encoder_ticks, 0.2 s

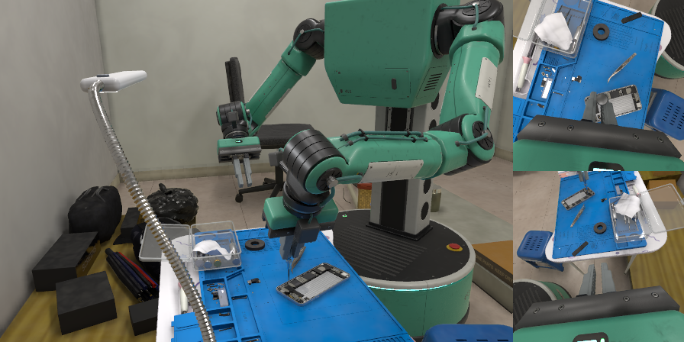R joints 19 37 -33 117 -126 65 -14, 538 -123 102, 37 59 -72, 84 -54 0, 11. L joints 53 13 -29 52 57 -103 -101, 713 171 77, -21 -40 -89, -87 49 -1, 9. Torso joints 387. Camera 1198 578 410, -68 -68 -28, -70 71 -3
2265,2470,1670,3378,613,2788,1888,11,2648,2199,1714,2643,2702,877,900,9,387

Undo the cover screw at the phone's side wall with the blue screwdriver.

2266,2470,1670,3377,613,2788,1888,11,2646,2199,1713,2640,2701,881,898,0,387
